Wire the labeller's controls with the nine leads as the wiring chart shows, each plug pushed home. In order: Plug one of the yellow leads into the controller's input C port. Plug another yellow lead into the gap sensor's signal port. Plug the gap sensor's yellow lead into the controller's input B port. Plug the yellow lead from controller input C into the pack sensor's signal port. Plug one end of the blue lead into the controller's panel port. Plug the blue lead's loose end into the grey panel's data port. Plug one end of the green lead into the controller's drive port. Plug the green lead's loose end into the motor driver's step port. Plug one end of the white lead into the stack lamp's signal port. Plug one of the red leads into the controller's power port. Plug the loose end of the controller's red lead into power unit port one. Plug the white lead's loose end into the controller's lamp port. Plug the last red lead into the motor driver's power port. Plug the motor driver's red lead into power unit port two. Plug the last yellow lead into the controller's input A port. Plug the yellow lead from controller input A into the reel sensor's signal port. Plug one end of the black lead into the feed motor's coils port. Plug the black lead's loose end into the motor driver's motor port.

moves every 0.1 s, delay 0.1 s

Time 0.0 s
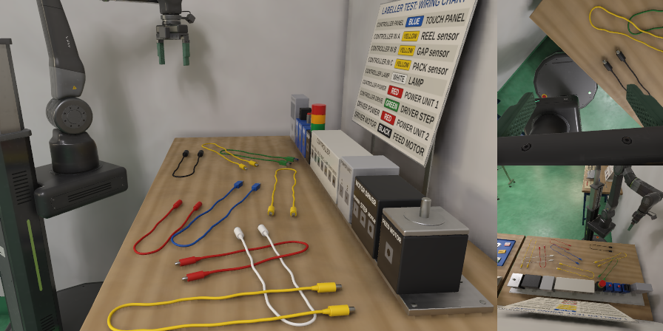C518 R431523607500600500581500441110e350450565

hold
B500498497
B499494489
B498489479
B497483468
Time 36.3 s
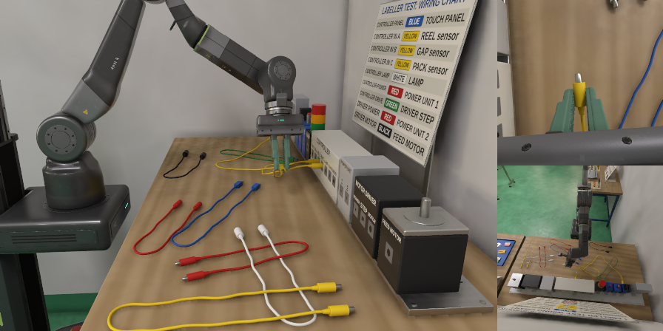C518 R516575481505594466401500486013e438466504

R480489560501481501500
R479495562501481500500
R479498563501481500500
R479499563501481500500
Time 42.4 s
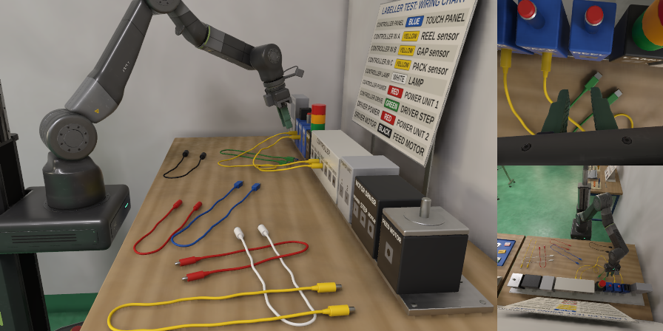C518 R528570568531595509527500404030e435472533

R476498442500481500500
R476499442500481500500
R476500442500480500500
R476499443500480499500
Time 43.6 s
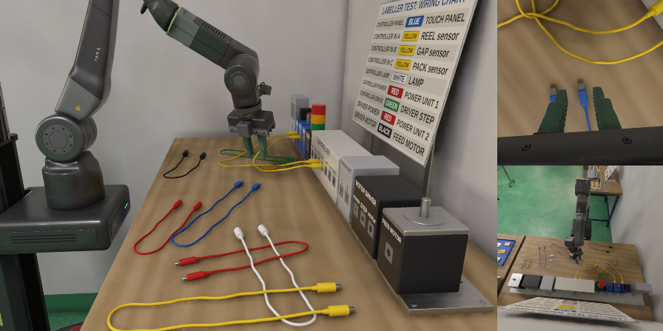C518 R502578503516594531589500454030e424459498

R492521486500491500500
R495514491499494500500
R497508495499497500500
hold
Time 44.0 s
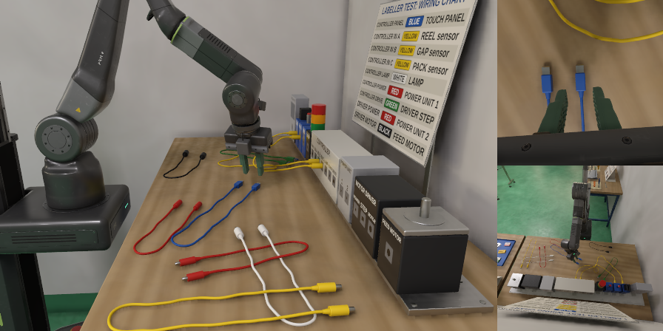C518 R500586498512594532594500465030e431462494

hold
hold
R500506502500501500500
R501513505500502500500
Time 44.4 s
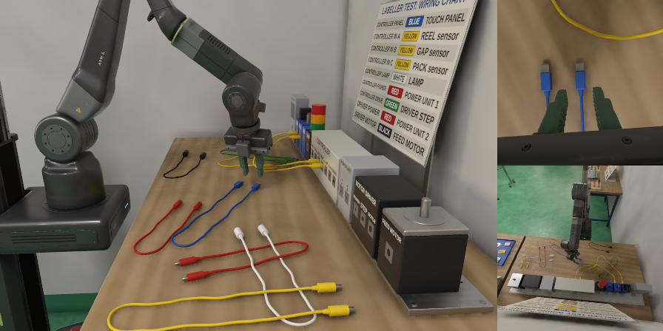C518 R500587497512594532594500465030e432462494

R502520507500502500500
R502523508500502500500
R502518506500502500500
R501511504
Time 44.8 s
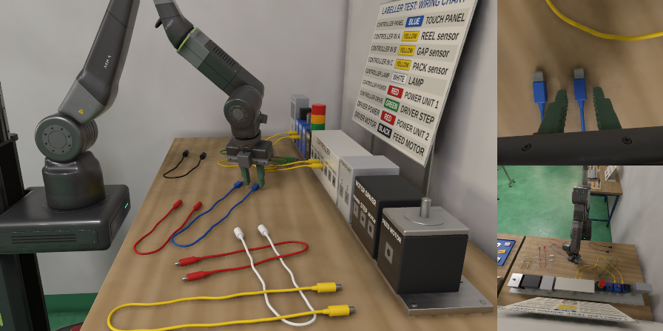C518 R501596500512594532593501462030e437465495

hold
hold
R499499500
R499499500500500500470
hold
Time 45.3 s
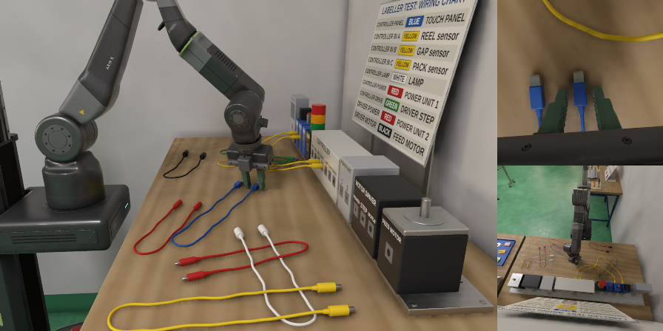C518 R501597501513594532592500461030e440467496

hold
hold
hold
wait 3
R499496500
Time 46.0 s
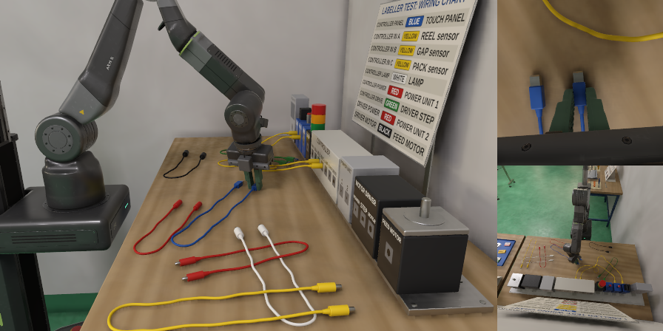C518 R501597501513594532592500461014e440467496

R499491501
R501482502500504499500
R503473505500508499500
R507463509500515500500
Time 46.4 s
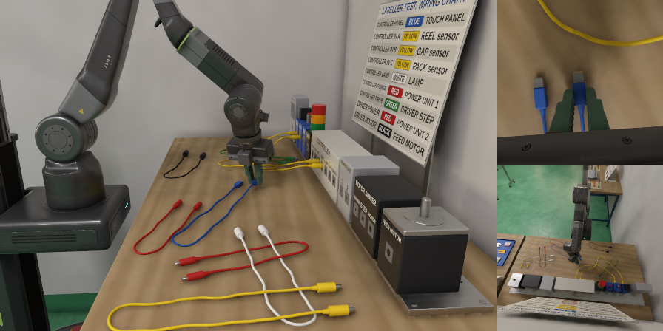C518 R501592501515594531591500458014e437465496

R511457514500522500500
R516458522500528500500
R521464529500533500500
R526476536500536500500
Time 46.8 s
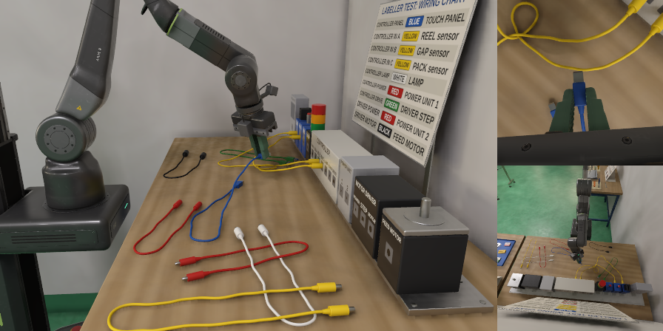C518 R507575509524594524571500430014e424459500

R530488541500536500500
R532500543501534500500
R532510540501531500500
R529518531501524499500
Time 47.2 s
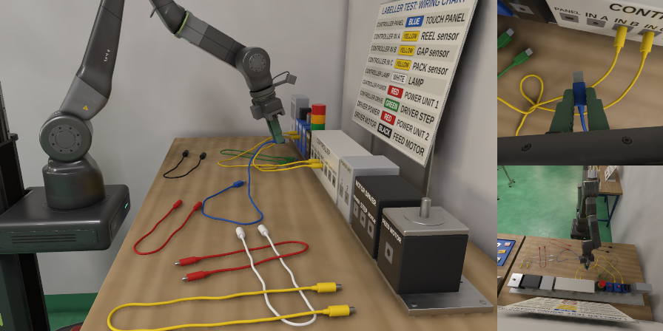C518 R518571524531594511533500406014e426460510

R525522521500517499500
R520521511500510499500
R515518504501505500500
R509511501
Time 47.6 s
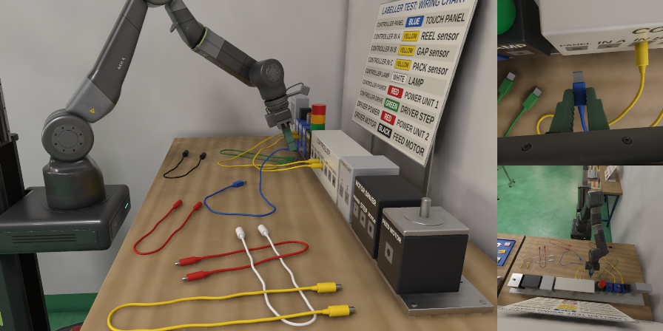C518 R530581534534594502506500400014e437468519

R505505500
R501502499
hold
R499499499
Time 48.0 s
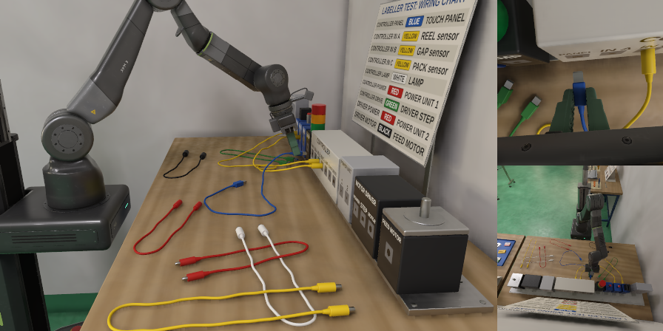C518 R532583535533594502506500400014e441471520

hold
R500499499
R503499499
R506499499
R508499500
R509499500
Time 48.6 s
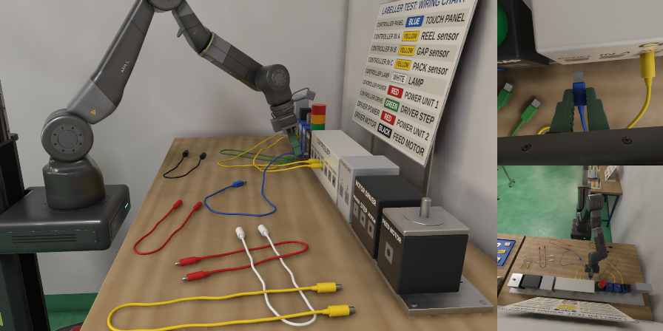C518 R534583534533594502506500400014e442472520

R509499499
R509499499
R509499500
R510498500500500499500
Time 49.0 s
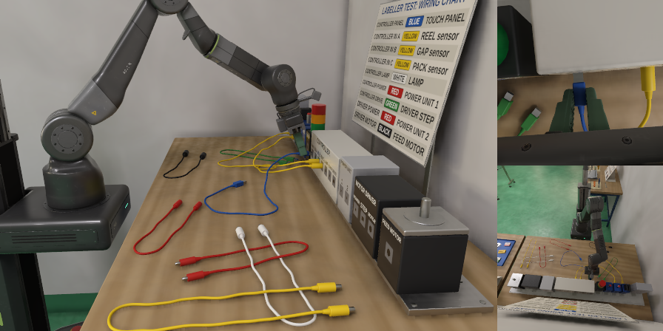C518 R538583535533594502506500400014e444474520

R510498500
R511498500
hold
hold
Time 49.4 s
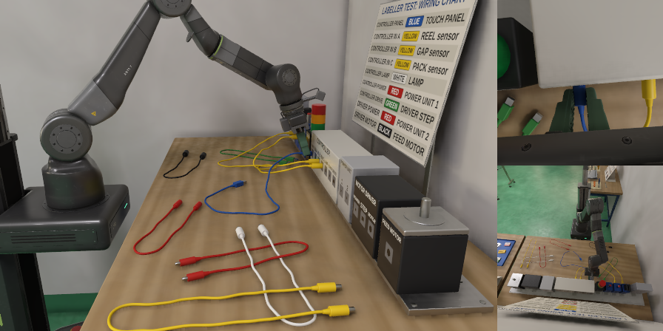C518 R540583535532595502506500400014e446476521

R502498500
R498498500
R497498499
R497498499
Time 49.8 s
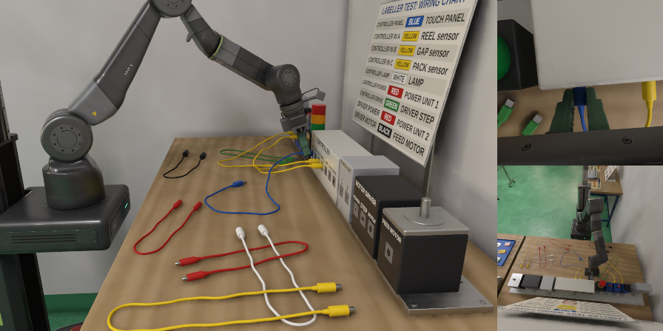C518 R540583535533594502506500400014e446475521

hold
hold
R499499499
hold
hold
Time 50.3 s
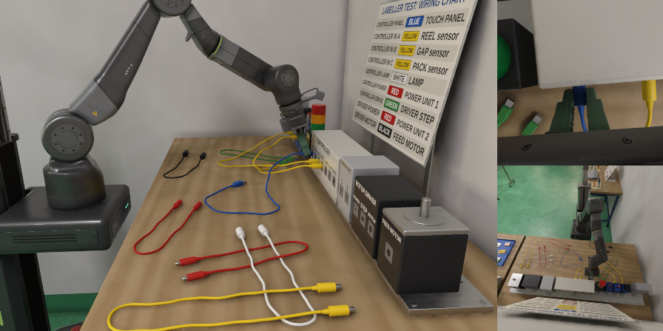C518 R540583535534594502506500400014e446475521

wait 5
R499499499500500500511
hold
hold
hold
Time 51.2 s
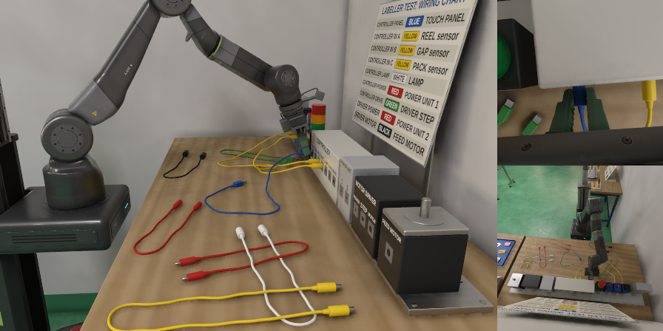C518 R540583535534594502506500400018e446475521

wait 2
R499498500
R498493500
R495487499
R490480497500499500500
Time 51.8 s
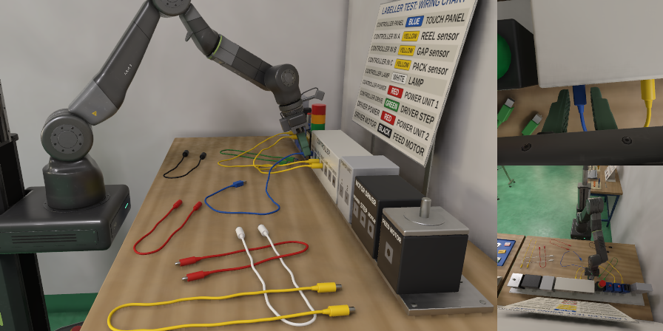C518 R540582535534594502506500400025e445474520

R484476494500496499500
R475476488500492499500
R465479481500489499505
R454486474500485498500
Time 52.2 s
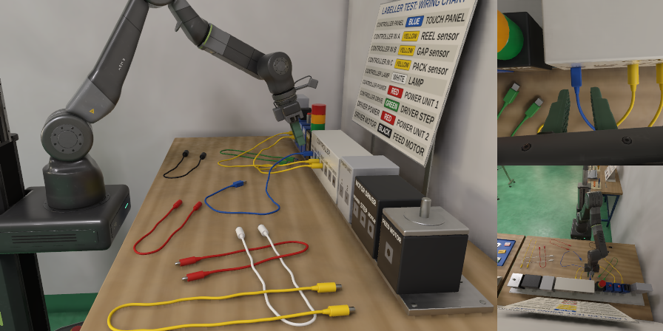C518 R533574532534594504512500401025e437468517

R448492470501482498500
R445497469501481498500
R446501470501481498500
R449507472500482498500
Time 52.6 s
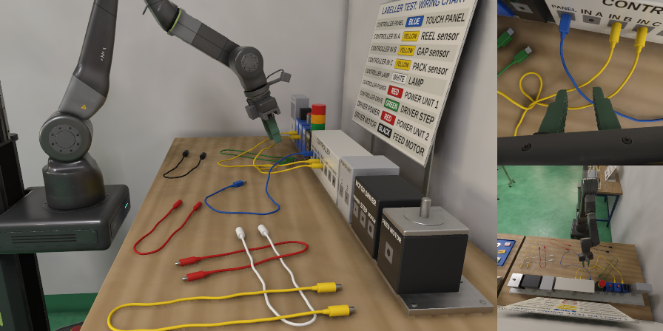C518 R513570520535593514536500407030e420457507

R455513475500483499500
R463521480501484499500
R469526483501485499500
R476527487501487499500
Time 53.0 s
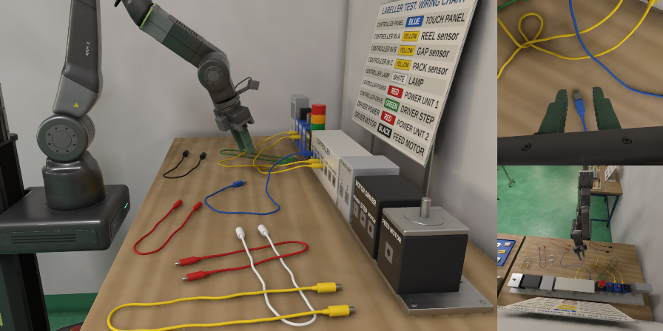C518 R494575509533591524558500419030e410454500

R481524490500489500500
R487518493500492500500
R491511496
R495505498500498500500
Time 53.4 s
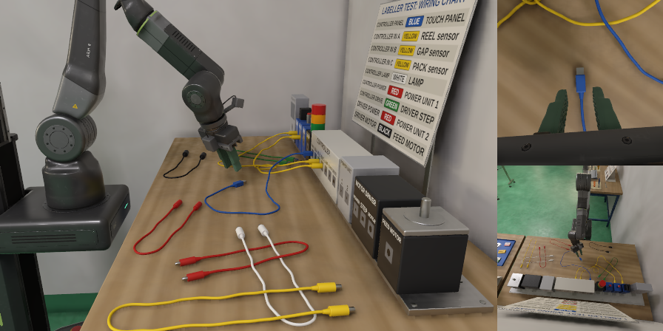C518 R486584505530591529570500428030e415455497

hold
hold
hold
hold
R502506502500502500500
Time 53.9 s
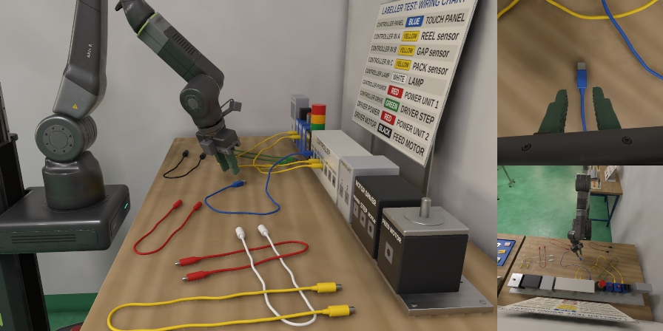C518 R485587504529591530572500430030e416456497

R505514504500503500500
R507521506500504500500
R508523506500504500500
R506518505
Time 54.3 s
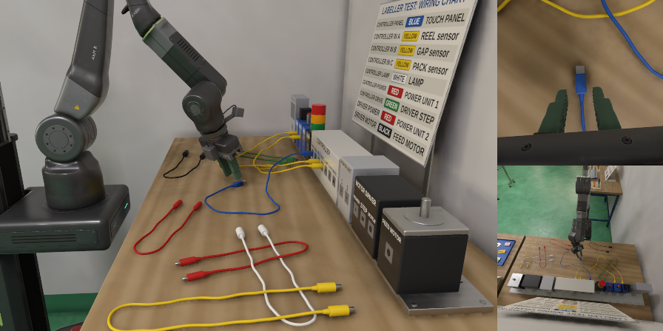C518 R487592506530591529569500427030e422458498

R504511503
hold
hold
hold
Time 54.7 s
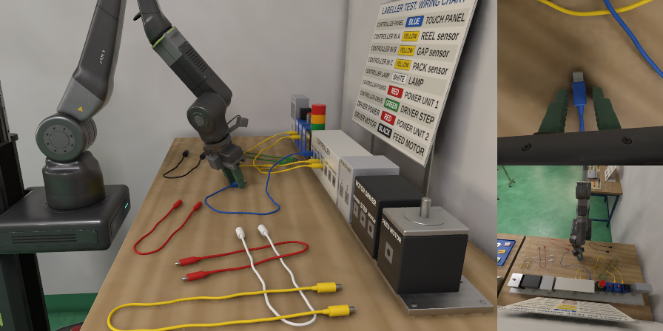C518 R489597507531591529567500426030e429461499

R499499500500501499470
hold
R500500501500500500500
R500500500
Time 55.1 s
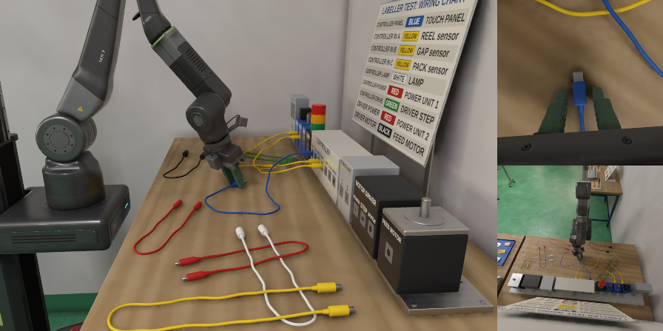C518 R489597507532590528567500426024e428460499

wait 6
R500500500
hold
hold
R500497500
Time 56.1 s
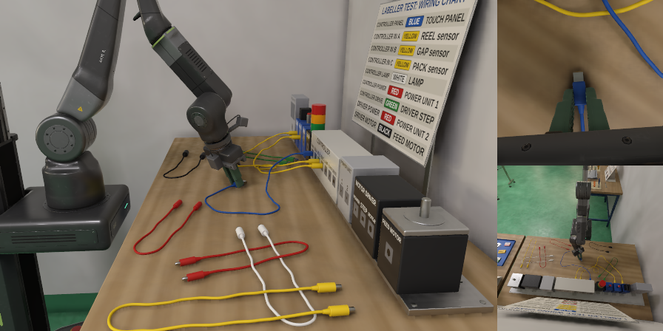C518 R489597507531591528567500426014e428461499

R500492501
R500483504500501500500
R501474508500502500500
R503464515500504500500
